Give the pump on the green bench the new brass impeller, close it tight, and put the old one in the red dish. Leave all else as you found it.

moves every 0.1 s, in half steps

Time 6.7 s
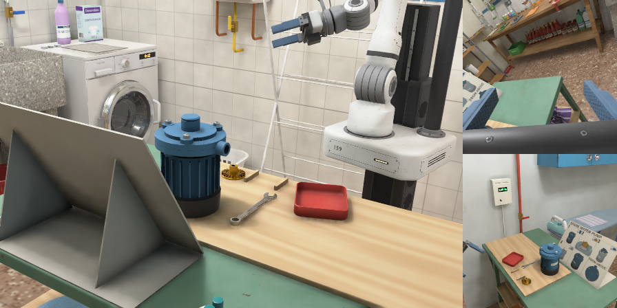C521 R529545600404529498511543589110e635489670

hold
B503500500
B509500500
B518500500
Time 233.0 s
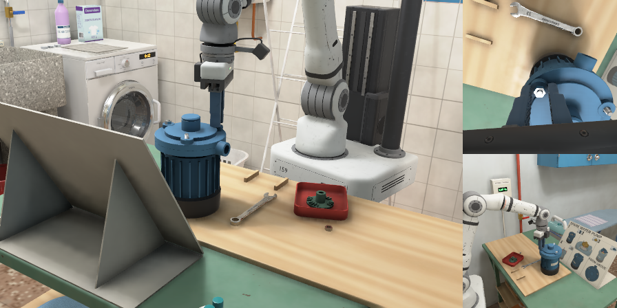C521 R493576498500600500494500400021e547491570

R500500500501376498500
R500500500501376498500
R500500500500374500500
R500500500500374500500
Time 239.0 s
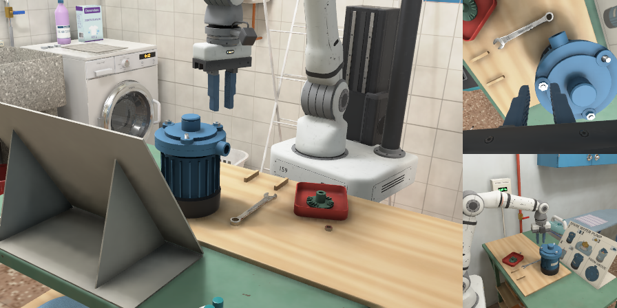C521 R496567497499600500426500433026e549490571

R543498475500386500500
R553518470501382498500
R559530469500380500500
R560534468500380500500
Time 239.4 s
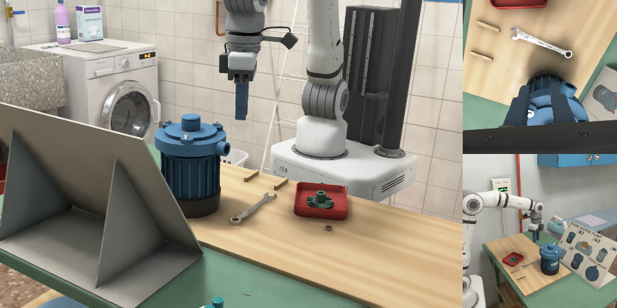C521 R507571491499600500499500400026e552490569

R559534469498382499500
R557536468501382498500
R557536468500382500500
R557536468500382500500
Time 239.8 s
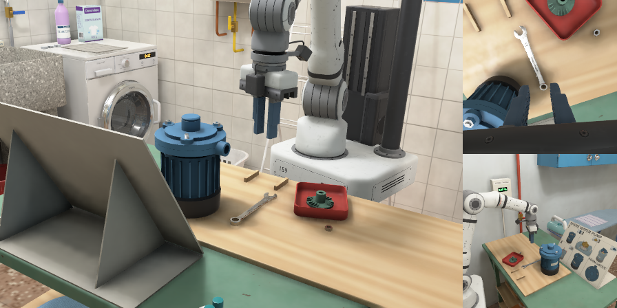C521 R518578485500600500565501424026e554491566

R556534470498382499500
R556536470499382497500
R556536470500382500500
R556536470500382500500
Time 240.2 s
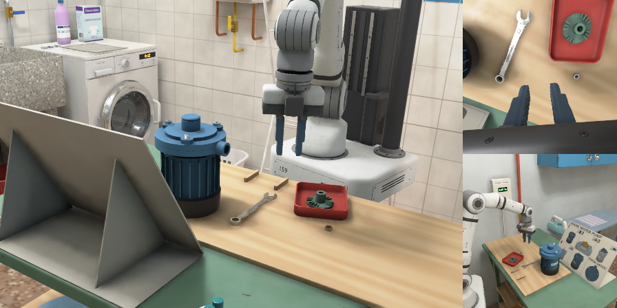C521 R530586478499600500600501507026e556492561

R555538471500384500500
R553540470499384497500
R553542470498384499500
R550544471498384499500
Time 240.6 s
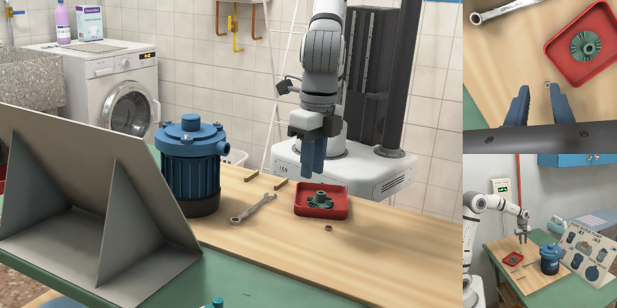C521 R541594472500600500563500577026e559495555

R548548474500384500500
R543552478500386500500
R533552483500388500500
R519546489498392499500
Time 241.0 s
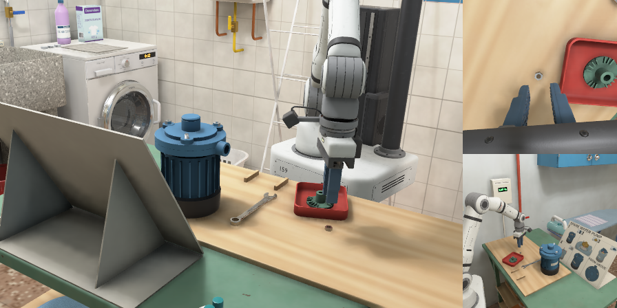C521 R549604468500600501489499599026e561498548

R508540496498396499500
R503534499498396499500
R500524500500418500500
R500512500500456500500
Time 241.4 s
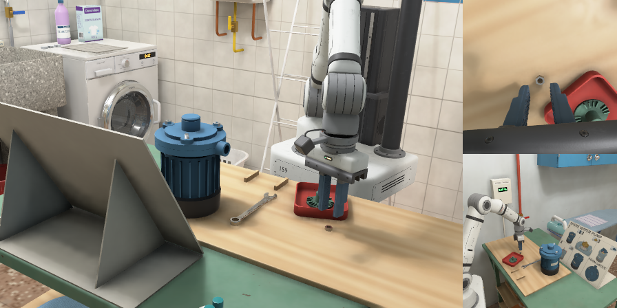C521 R550611468500600500433500574026e561500545

hold
hold
hold
R499520502
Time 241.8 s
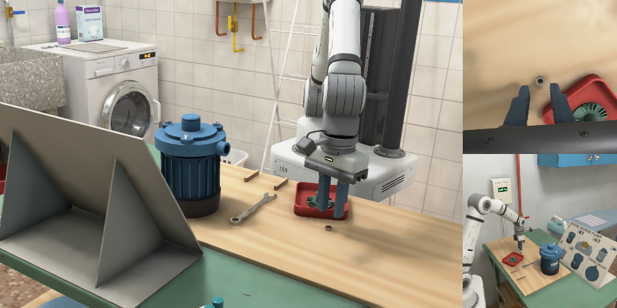C521 R550611468500600500431500573026e561500544

R499540502
R500546500
R500536500
R500520500
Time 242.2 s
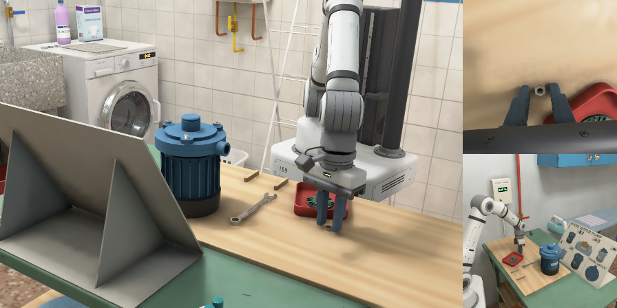C521 R550619468500600500432500573026e560503541

hold
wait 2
R500498500500500500474
hold
hold
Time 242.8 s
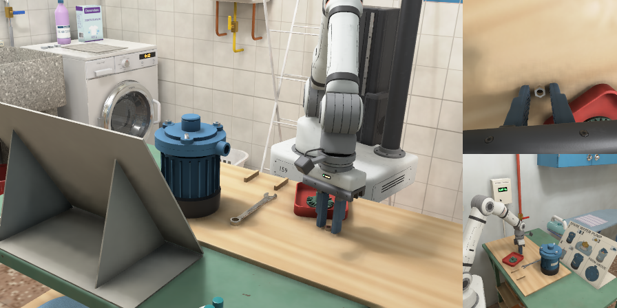C521 R550619468500600500432500573020e560503540

hold
hold
hold
R502496501
R502474501500504500500
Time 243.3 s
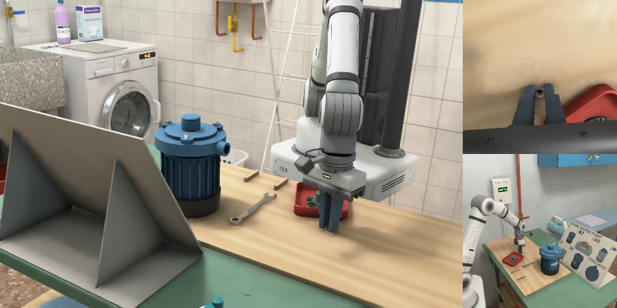C521 R550619468500600500432500573012e560503540

R497446501500508500500
R479420503500516500500
R458410506500522500500
R434412509500528500500
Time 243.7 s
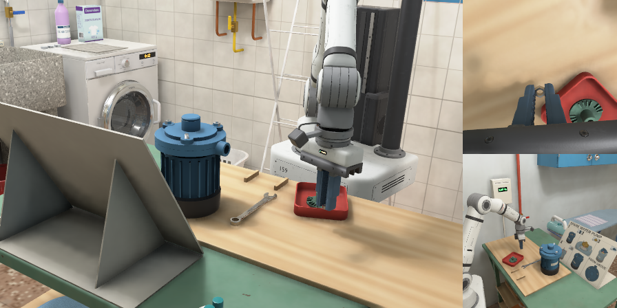C521 R546605468500600500439500579012e559499547

R420420512500532500500
R412426514500534500500
R407428513500536500500
R407430513502536501500
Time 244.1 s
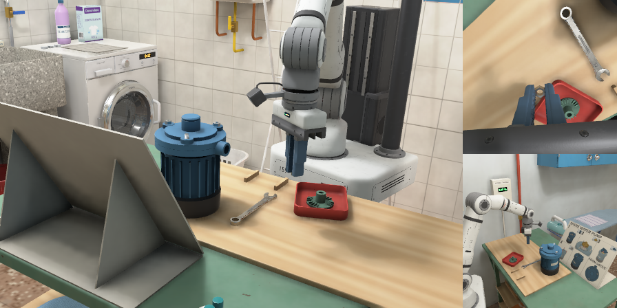C521 R529590471500600499459501591012e554496554

R406432512502534501500
R406434512502534501500
R405434514500534500500
R405436514500534500500
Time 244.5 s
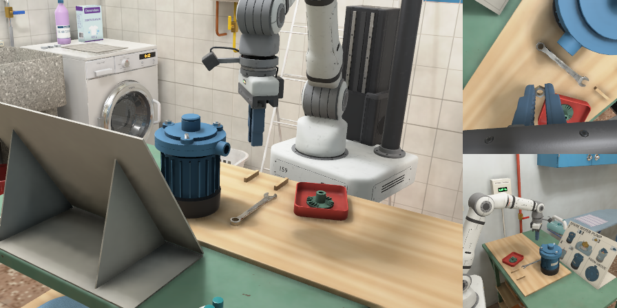C521 R510576473500600500483500599012e548496555

R405436514500532500500
R402438514502532501500
R402444514502532501500
R409470514500532500500
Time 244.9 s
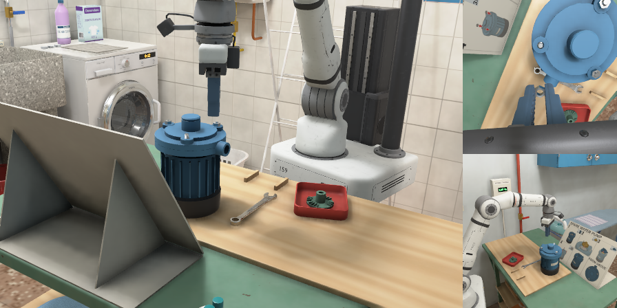C521 R490563476500600500506500600012e540499554

R423500511500528500500
R455530506500522500500
R483542501501514503500
R500530500
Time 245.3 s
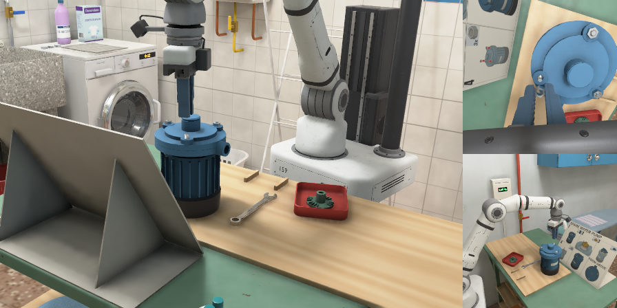C521 R479567477501600500522500598012e534503552

R502512501
hold
hold
hold
R502516501
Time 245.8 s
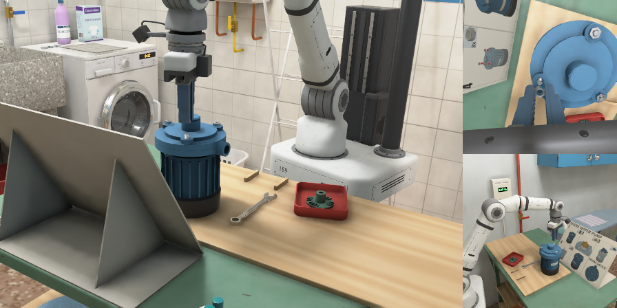C521 R479569477500600500522500598012e535502552

R502532501
R500536500
R500526500
hold
